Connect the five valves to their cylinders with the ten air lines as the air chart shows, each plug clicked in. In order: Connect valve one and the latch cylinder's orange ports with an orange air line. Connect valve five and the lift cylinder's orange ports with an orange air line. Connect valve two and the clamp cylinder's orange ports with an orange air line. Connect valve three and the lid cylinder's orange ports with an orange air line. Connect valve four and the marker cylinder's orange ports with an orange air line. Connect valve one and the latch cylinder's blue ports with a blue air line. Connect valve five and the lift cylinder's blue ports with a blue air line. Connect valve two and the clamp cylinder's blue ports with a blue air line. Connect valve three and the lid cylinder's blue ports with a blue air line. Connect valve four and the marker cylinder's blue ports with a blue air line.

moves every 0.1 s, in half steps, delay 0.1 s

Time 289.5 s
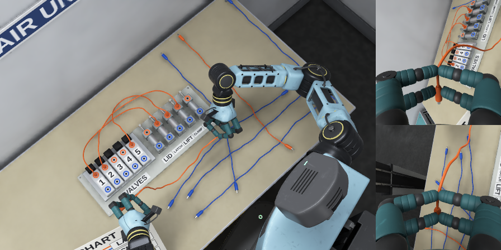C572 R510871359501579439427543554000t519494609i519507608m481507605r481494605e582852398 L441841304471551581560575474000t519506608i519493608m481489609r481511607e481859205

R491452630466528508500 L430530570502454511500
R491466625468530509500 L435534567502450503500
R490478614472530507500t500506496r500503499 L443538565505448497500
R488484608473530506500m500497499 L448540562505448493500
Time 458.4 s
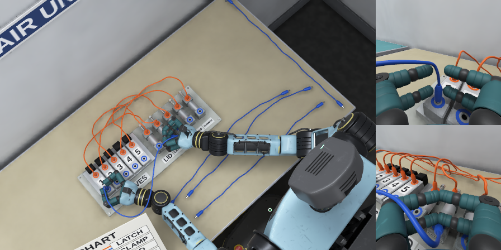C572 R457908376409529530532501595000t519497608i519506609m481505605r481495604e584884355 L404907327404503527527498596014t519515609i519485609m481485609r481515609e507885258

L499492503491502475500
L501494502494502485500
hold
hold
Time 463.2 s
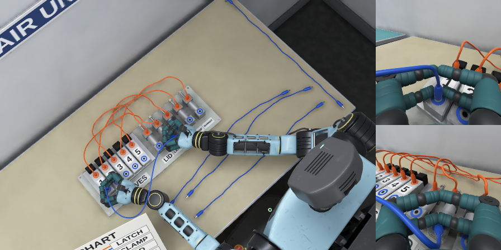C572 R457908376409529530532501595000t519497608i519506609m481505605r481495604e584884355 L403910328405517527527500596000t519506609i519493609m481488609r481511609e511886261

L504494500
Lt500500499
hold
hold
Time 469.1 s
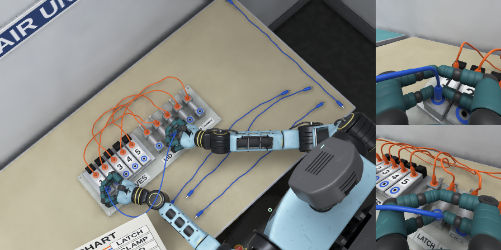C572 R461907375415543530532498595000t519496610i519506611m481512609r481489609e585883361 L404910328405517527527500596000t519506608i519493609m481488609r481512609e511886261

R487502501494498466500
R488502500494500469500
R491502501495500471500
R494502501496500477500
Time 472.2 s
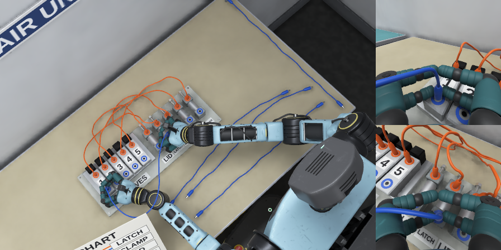C572 R457911376432568526529493595002t519491609i519509609m481513609r481487608e571876365 L404910328405517527527500596000t519506608i519493609m481488609r481512609e511886261

R503498501m500503500r500497501
Rm500501500r500499500
hold
hold
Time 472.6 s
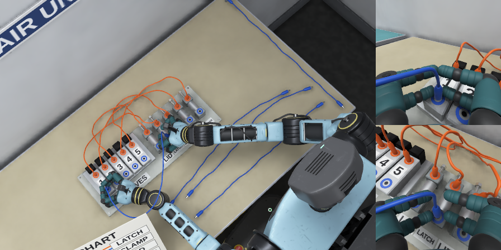C572 R457912376432568526529493595014t519485609i519515609m481516609r481484609e572877365 L404910328405517527527500596000t519506608i519493609m481488609r481512609e511886261

R502496499
R502494499501500502500
R504494500502500508500
R504492500503500517500
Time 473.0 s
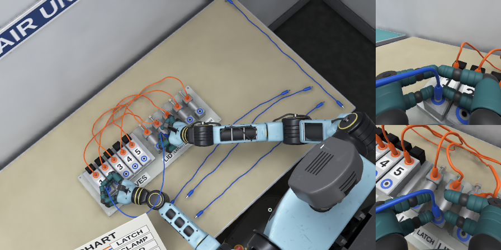C572 R457911376431568526529493595014t519485609i519515609m481516609r481484609e572877365 L404910328405517527527500596000t519506608i519493609m481488609r481512609e511886261

R507492500503500529500
R507490500506502538500e541522495
R507490500507502544500e546524487
R506488499507502544500
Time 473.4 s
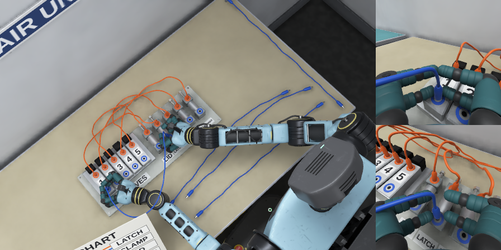C572 R457910376422556528531496595014t519485609i519515609m481516609r481484609e576879365 L404910328405517527527500596000t519506608i519493609m481488609r481512609e511886261

R508488498506500543500
R508490498506500534500
hold
R503498498502500511500
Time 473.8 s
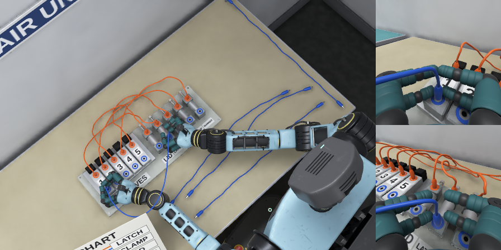C572 R458908376412537530532499595014t519485609i519515609m481516609r481484609e583883361 L404910328405517527527500596000t519506608i519493609m481488609r481512609e511886261

hold
hold
hold
R508498498
R511498496
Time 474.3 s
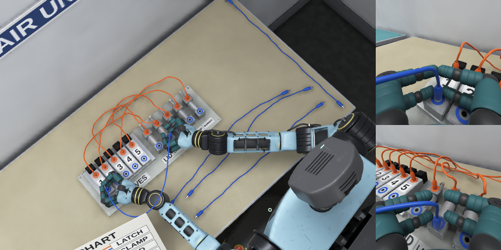C572 R458908376411534530532500595014t519485609i519515609m481516609r481484609e584884359 L404910328405517527527500596000t519506608i519493609m481488609r481512609e511886261

R512498493
R514498492
R512498493
hold
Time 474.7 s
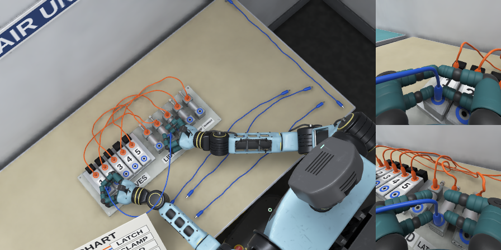C572 R459908375411534530532500595014t519485609i519515609m481516609r481484609e585884358 L404910328405517527527500596000t519506608i519493609m481488609r481512609e511886261

hold
hold
hold
R505498497t500505500i500495500m500495500r500505500
hold
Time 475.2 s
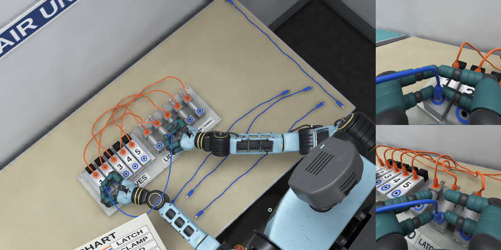C572 R460908375411534530532500595014t519485609i519515609m481516609r481484609e586884358 L404910328405517527527500596000t519506608i519493609m481488609r481512609e511886261

R505498497t500505500i500495500m500495500r500505500
Rt500505500i500495500m500500499r500499500
Rt500505500i500495499m500500499r500499499
Rt500505500i500495499
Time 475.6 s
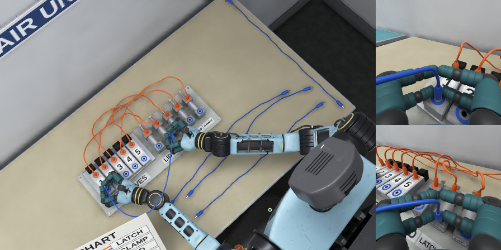C572 R460908374411534530532500595003t519491609i519510609m481513610r481487610e586885358 L404910328405517527527500596000t519506608i519493609m481488609r481512609e511886261

Rt500505500i500495500
Rt500505500i500495500
Rt500505499i500494499
Rt500505499i500493498
Rt500503497i500495496m500497499r500503499
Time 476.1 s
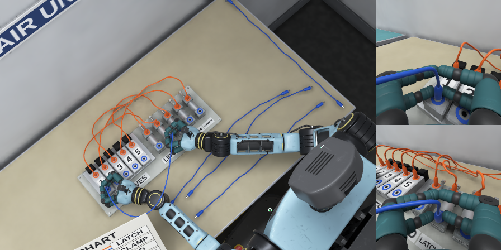C572 R461908374411534530532500595000t519495611i519507612m481513609r481486609e586885358 L404910328405517527527500596000t519506608i519493609m481488609r481512609e511886261

Rt500505495i500492493m500494497r500506497
Rt500507493i500489490m500491494r500509495
hold
Rm500492495
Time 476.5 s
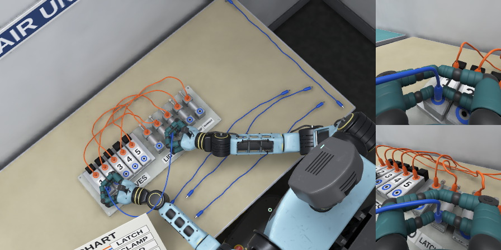C572 R461908374411534530532500595000t519496610i519506611m481511608r481488608e586885358 L404910328405517527527500596000t519506608i519493609m481488609r481512609e511886261

R502496499
R500494500498500497500
R497492502498500492500
R491490508496500489500
R487490510496500489500
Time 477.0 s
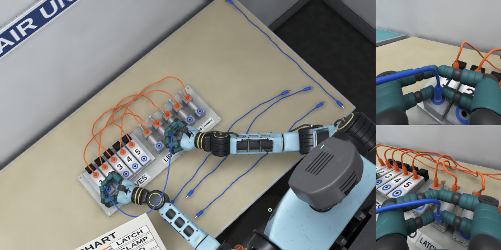C572 R460907374412536530532500595000t519496610i519506611m481511609r481488608e586884359 L404910328405517527527500596000t519506608i519493609m481488609r481512609e511886261

R489494509497500490500
R494496506
hold
R501498502
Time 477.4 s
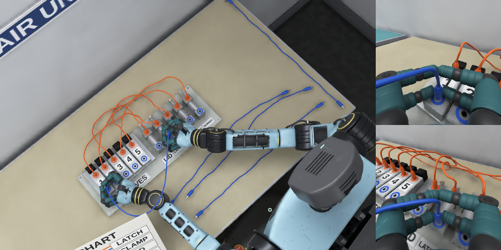C572 R458906376414541529532500595000t519496610i519506611m481511609r481488608e582882361 L404910328405517527527500596000t519506608i519493609m481488609r481512609e511886261

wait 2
R502498499
hold
R502502499499500498500
R500506500
R500508500
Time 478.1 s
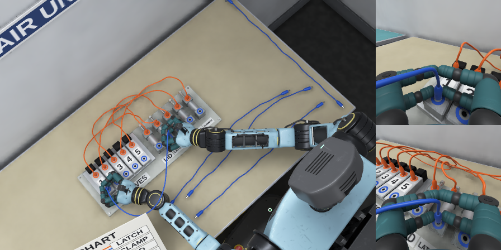C572 R458906376414542529532500595000t519496610i519506611m481511609r481488608e582882362 L404910328405517527527500596000t519506608i519493609m481488609r481512609e511886261

R502510499
R503510498
R504510500
R503510501
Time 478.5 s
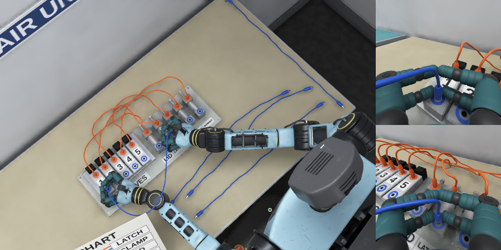C572 R457908376414543529532500595000t519496610i519506611m481511609r481488608e582882361 L404910328405517527527500596000t519506608i519493609m481488609r481512609e511886261

R503510501
R502508499 L502498499
hold
hold
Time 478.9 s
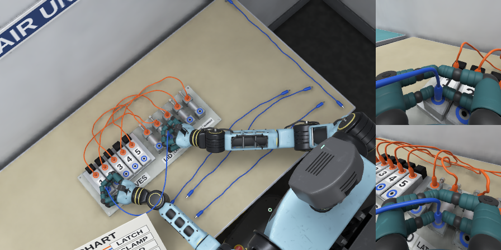C572 R458909376414543529532500595000t519496610i519506611m481511609r481488608e581882361 L404910328405517527527500596000t519506608i519493609m481488609r481512609e511886261

hold
Rt500510492i500485487m500488491r500512492
R503504501t500514487i500480479m500482484r500518485
Ri500479478m500481483r500518484
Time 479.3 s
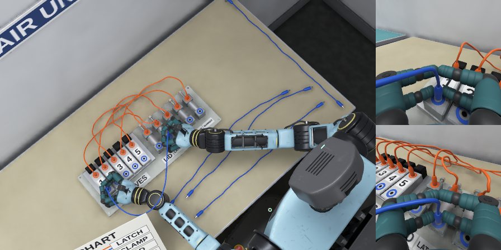C572 R458910376414543529532500595000t519496610i519506610m481511608r481489608e581882361 L404910328405517527527500596000t519506608i519493609m481488609r481512609e511886261

R504506502
R504510502
R504516502
R504518502
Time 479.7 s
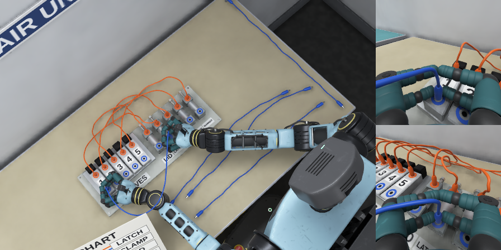C572 R458910376414543529532500595000t519497609i519506610m481510608r481489608e581882361 L404909328405517527527500596000t519506608i519493609m481488609r481512609e511886261

R504522502
R504520502500500500500
hold
R503506501e502498508
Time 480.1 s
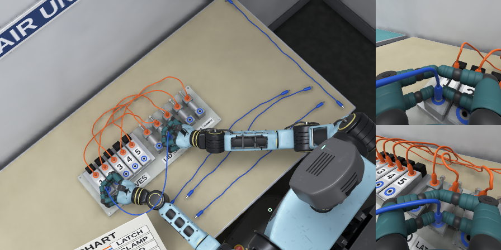C572 R457911376414543529532501595000t519497609i519506610m481510608r481489607e581882360 L404909328405517527527500596000t519506608i519493609m481488609r481512609e511886262

R503500501e501498509
hold
R504500500
hold
